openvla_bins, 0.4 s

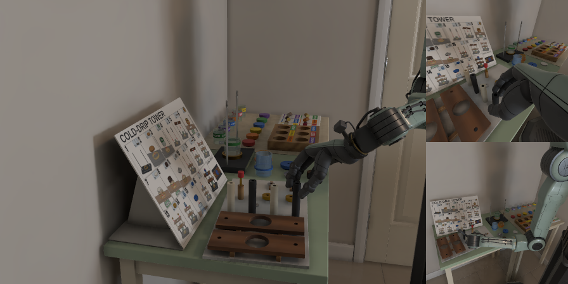R 216 115 1073, -53 84 11, -28 -29 92, 32, tips 20 30 149, 30 82 150, 8 82 150, -13 48 80. Base. Camera 529, -1 -95 -30

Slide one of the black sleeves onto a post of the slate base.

128 128 128 128 128 128 51 128 133 128 128 124 128 128 124 128 128 128 128 128 128 128
